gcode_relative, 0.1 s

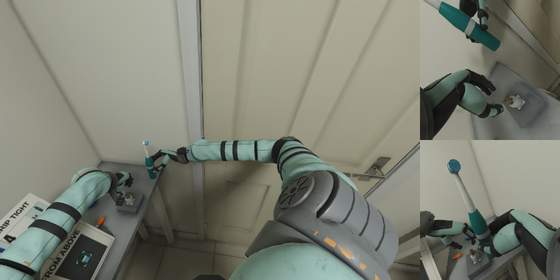R 515 -214 178, 11 89 -44, 99 -13 0, 21, tips 12 23 104, 17 55 105, 4 56 105. L 553 -104 115, 19 12 -97, -53 85 0, 30, tips 13 -18 105, 20 -60 105, 5 -61 105. Base. Camera 57 -63 678, 54 -54 -64, -71 -71 0

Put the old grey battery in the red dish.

T1 G91 G1 X0.0 Y0.0 Z0.0 A0.0 B0.0 C0.0 S6.0
T2 G91 G1 X0.4 Y0.5 Z-6.9 A0.2 B-0.1 C0.0 S30.1
